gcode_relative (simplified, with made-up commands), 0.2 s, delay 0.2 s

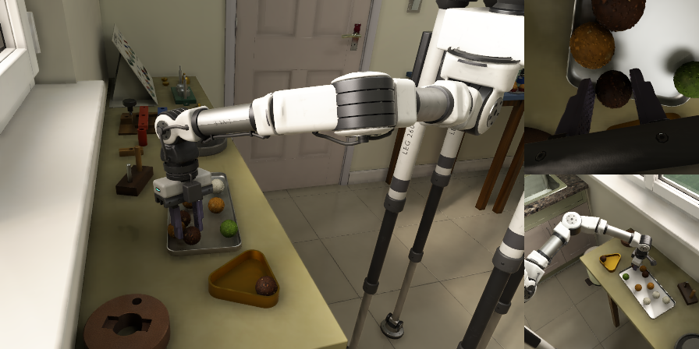R 736 -291 844, 2 18 -98, -100 0 -2, 38. Camera 1079 306 1352, -59 -65 -48, -76 65 6

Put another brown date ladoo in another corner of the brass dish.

G91 G1 X-2.9 Y2.1 Z1.7 A-7.9 B-0.4 C0.3 S36.9
